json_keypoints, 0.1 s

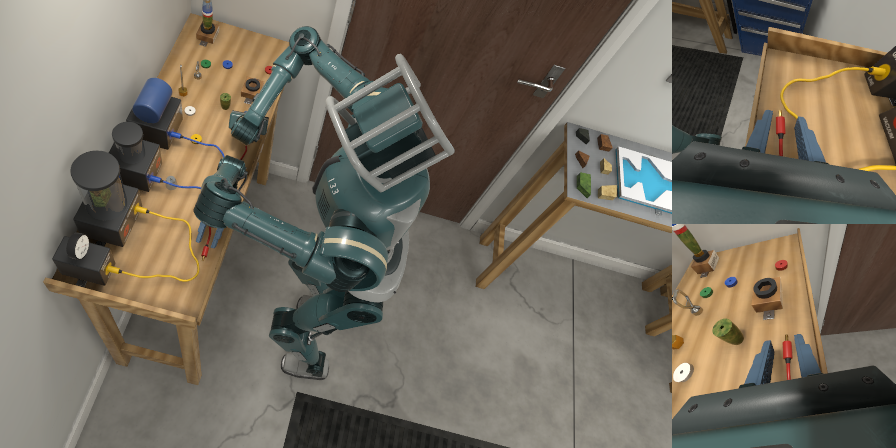R 413 -336 912, 9 -78 -61, -99 -11 0, 30. L 406 121 913, 8 77 -63, 99 -10 0, 32. Base. Camera 161 788 2318, -5 -51 -86, -96 -21 18
{"right": {"points": [401.9, -242.1, 986.1, 437.4, -333.3, 912.3, 387.6, -339.1, 912.5]}, "left": {"points": [396.5, 28.6, 988.4, 431.9, 118.7, 912.8, 379.7, 124.0, 913.0]}, "base": [0.0, 0.0, 0.000]}

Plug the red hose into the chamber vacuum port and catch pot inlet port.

{"right": {"points": [406.4, -246.5, 964.1, 438.8, -338.7, 890.3, 390.3, -343.0, 890.5]}, "left": {"points": [397.1, 33.1, 965.0, 433.5, 123.0, 889.6, 381.5, 129.2, 890.1]}, "base": [-0.1, 0.0, 0.000]}
